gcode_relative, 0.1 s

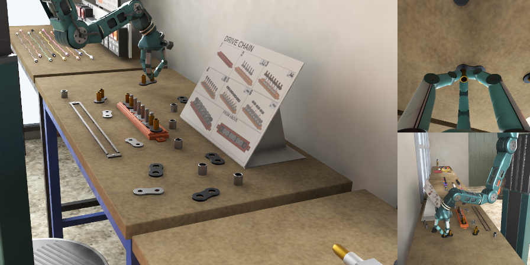R 534 -76 65, 0 0 -100, -82 57 0, 10, tips 0 -13 151, 12 7 152, -11 6 152. Base. Camera -909 -1297 551, 77 53 -35, 58 -81 4

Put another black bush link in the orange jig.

G91 G1 X-0.8 Y-0.7 Z-0.1 A0.0 B0.0 C-0.3 S0.0
